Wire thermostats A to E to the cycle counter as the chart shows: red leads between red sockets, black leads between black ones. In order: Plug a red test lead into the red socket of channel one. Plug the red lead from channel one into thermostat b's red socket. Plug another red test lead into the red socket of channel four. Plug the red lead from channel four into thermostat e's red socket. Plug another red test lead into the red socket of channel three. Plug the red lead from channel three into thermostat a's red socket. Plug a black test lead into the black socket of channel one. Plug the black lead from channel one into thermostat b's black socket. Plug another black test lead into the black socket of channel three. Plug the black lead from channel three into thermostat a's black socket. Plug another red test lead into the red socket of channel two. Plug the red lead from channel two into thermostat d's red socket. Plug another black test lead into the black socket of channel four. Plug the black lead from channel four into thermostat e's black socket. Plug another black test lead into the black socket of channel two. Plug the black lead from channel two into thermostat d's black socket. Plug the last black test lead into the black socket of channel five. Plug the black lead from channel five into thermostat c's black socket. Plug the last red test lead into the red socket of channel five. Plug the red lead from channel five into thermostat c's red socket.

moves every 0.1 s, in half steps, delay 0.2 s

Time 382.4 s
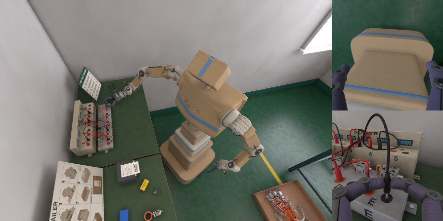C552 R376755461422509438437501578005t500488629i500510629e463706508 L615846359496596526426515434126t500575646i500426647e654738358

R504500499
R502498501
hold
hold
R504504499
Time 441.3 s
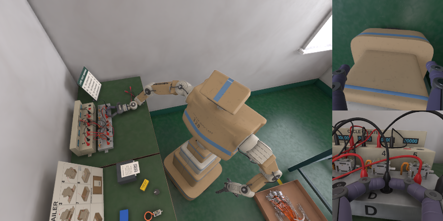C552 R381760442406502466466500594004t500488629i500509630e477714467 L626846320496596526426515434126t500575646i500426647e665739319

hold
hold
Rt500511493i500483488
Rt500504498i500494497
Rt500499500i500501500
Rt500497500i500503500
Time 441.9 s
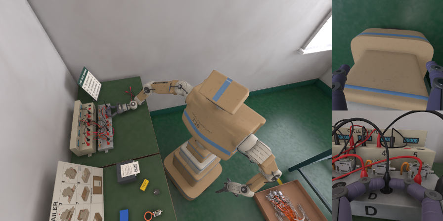C552 R381759442406503466466500594004t500488630i500509631e476711469 L626845320496596526426515434126t500575646i500426647e665739319

Rt500495500i500505500
Rt500492500i500511500
Rt500492500i500512500
Rt500494500i500513501
Rt500496501i500513502
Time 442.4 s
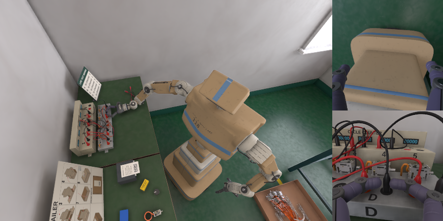C552 R381759442406503466466500594014t500481630i500511629e476711469 L626846320496596526426515434126t500575646i500426647e665739319

Ri500513503
Ri500513504
Rt500498502i500513505
R499496504i500513505
R516488509497500495500t500499502
R535478514494500487500i500513505
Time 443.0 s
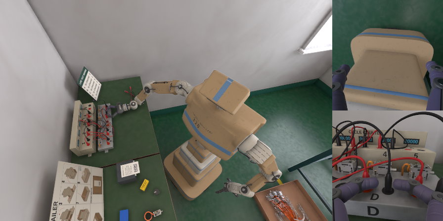C552 R382759442406503466466500594021t500478629i500516628e476711469 L626846320496596526426515434126t500575646i500426647e665739319

R549470510486500479500t500503500i500506503
R557460500482502473500i500495499
R552458490478502470500t500503499i500491498
R543464485480502470500
R529478489487500481500
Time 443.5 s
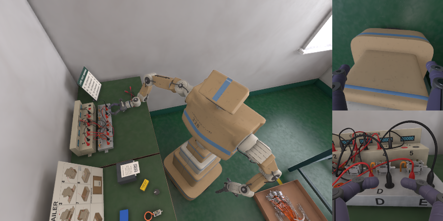C552 R391753444406513468469513594032t500479631i500527633e478697481 L626845320496596526426515434126t500575646i500426647e665739319

Ri500497499
R503496499
R501496498500500500500
R503496499
hold
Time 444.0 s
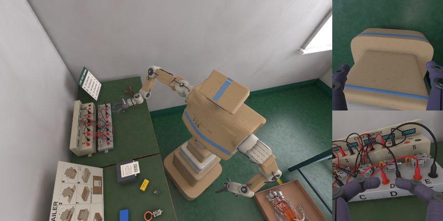C552 R396749442409523467473526593022t500481630i500519631e484689489 L626846320496596526426515434126t500575646i500426647e665739319

R506496500499500497500t500494500i500506500
R517486493492504487500t500485502i500518506
R530474485485506476500t500482510i500525515
R536470480482508471500t500474515i500527514
R537470478480510470500i500518509
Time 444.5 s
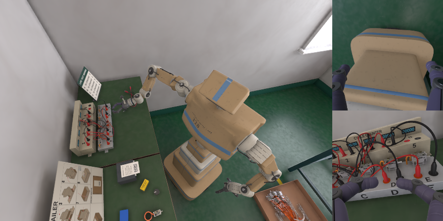C552 R398748441409526468476530592033t500475631i500524632e486688491 L626845320496596526426515434126t500575646i500426647e665739319

R535474478480510470500
R535476476481512468500
R537478477483514469500
R535480476483514469500
R535482476483514469500
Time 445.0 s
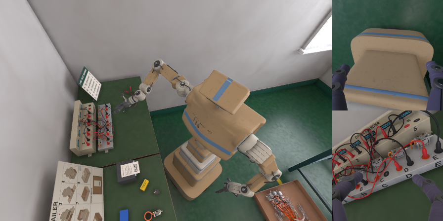C552 R408742435417546470498552585086t500449646i500551647e495682499 L626846320496596526426515434126t500575646i500426647e665739319

R536482474485516470500
R537484472487518470500
R535486471487520470500
R534488473487520468500
R536490474487520468500
